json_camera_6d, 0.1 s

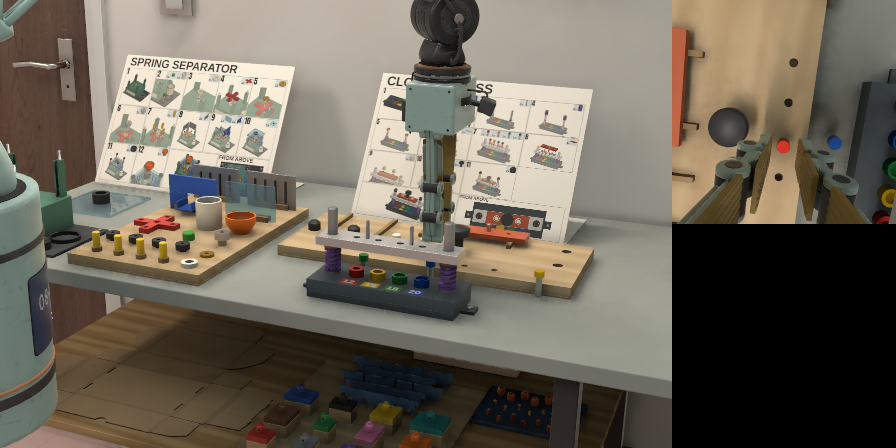R 166 0 1629, 0 95 30, -41 28 -87, 28. Base. Camera 579, 0 -95 -30
{"arm": {"position": [0.166, 0.000, 1.629], "rotation": [0.912, 0.127, -0.390, -0.410, 0.275, -0.870], "gripper": 0.028}, "base": [0.000, 0.000, 0.000]}

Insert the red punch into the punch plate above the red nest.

{"arm": {"position": [0.166, 0.007, 1.632], "rotation": [0.912, 0.127, -0.390, -0.410, 0.277, -0.869], "gripper": 0.028}, "base": [0.000, 0.000, 0.000]}
